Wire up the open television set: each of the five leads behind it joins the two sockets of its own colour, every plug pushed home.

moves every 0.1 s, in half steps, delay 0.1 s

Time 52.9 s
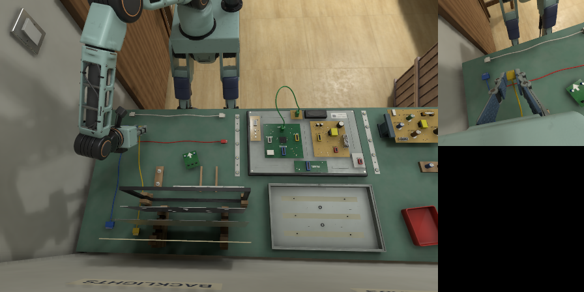C569 R413685339502586552599503490023e438583377

R498402449475512505500
R498400449475510505500
R500402448475510505500
R498402449475512505500
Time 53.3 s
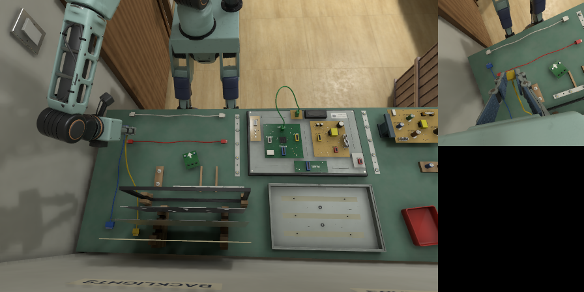C569 R413663328502594534598504481023e441573384

R498402449475512505500
R498400449475510505500
R500400448474510507500
R500400448474512507500
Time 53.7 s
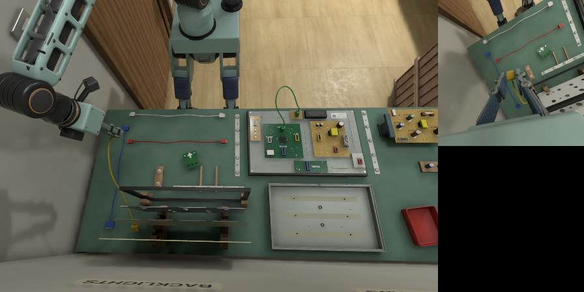C569 R412642317501599516596504473023e444567388

R498402449475512505500
R498402449475512505500
R502410457478512505500
R504418470482516503500
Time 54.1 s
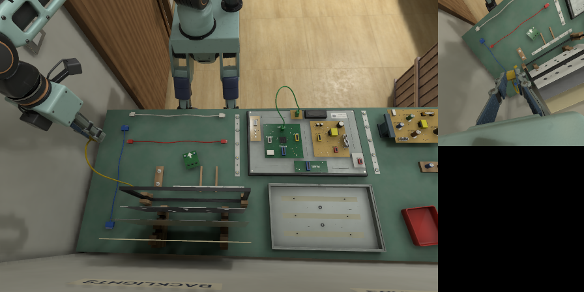C569 R413620306497600497593501464023e445566389

R512440502490522499500
R519464534501528496500
R527480564508532494500
R535490582511534491500e520452564
